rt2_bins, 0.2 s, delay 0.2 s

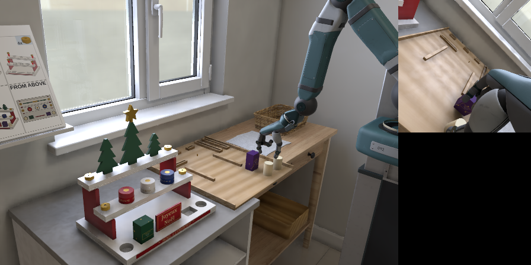R 102 -415 921, 0 0 -100, 7 -100 0, 32, tips 15 14 124, 15 79 126, 6 44 74. Base. Camera 1150 227 1439, -68 -65 -35, -70 71 3

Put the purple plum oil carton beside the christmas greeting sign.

0 128 128 128 128 128 128 169 128 128 128 128 128 128 128 128 128 118 128 128
